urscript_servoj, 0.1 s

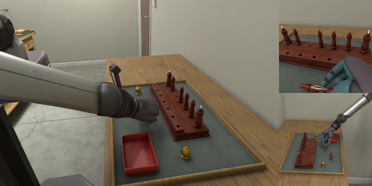R joints 83 82 58 111 -34 12 -13, 481 -64 910, 1 65 -76, 100 -1 0, 2, tips 15 35 124, 16 58 125, 7 45 65, -10 42 57, -22 41 52. Torso joints 782. Base. Camera 393 -567 1265, 13 87 -48, 99 -16 -2
servoj([1.4477, 1.4311, 1.0177, 1.9457, -0.5970, 0.2020, -0.2243])
rq_move(251)
set_thumb([0.015, 0.035, 0.124])
set_index([0.016, 0.058, 0.125])
set_middle([0.007, 0.045, 0.065])
set_ring([-0.010, 0.042, 0.057])
set_little([-0.022, 0.041, 0.052])
set_torso([0.782])
set_base([0.000, 0.000, 0.0000])

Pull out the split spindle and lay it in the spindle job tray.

servoj([1.4392, 1.4292, 1.0079, 1.9421, -0.5965, 0.1969, -0.2222])
rq_move(255)
set_thumb([0.015, 0.040, 0.123])
set_index([0.017, 0.052, 0.123])
set_ring([-0.011, 0.042, 0.057])
set_little([-0.021, 0.041, 0.052])
set_base([0.000, 0.000, -0.0001])
